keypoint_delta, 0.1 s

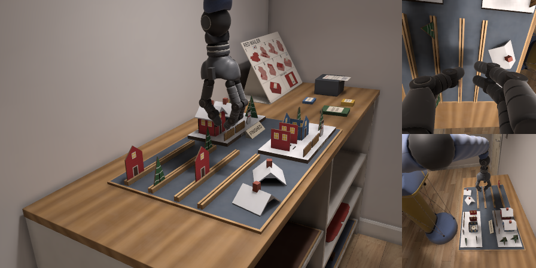R 49 352 998, 6 100 -4, 84 -7 -54, 16, tips 0 -20 177, 15 19 178, -15 19 178. Base. Camera 513, -1 37 93, 100 4 0

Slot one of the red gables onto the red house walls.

R464508460498500502498501502t500500500i500500500m500501500 B500500500
